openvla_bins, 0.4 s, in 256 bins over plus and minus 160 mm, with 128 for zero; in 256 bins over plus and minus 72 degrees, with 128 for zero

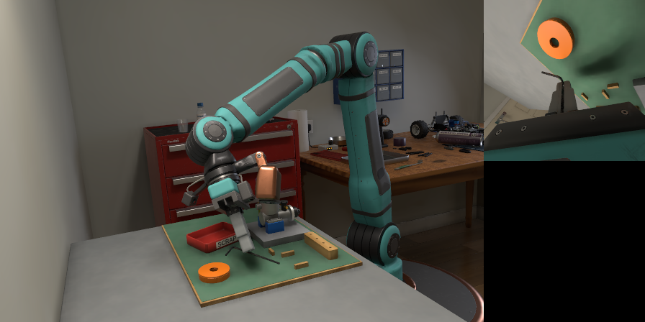R 10 158 763, 34 89 -30, 22 24 95, 2. Camera 372, -8 -98 -20

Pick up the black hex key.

165 114 134 142 117 159 0
